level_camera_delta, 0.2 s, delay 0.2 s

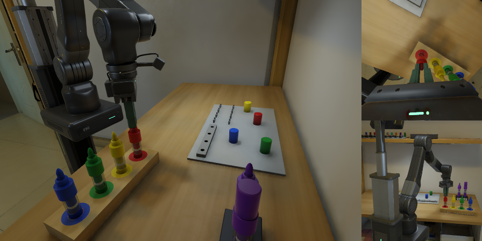R -140 223 464, 0 100 0, 18 0 -98, 10. Base. Camera 370, -2 44 90, 100 5 0

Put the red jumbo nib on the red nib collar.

R499506501500500500497 B500500500
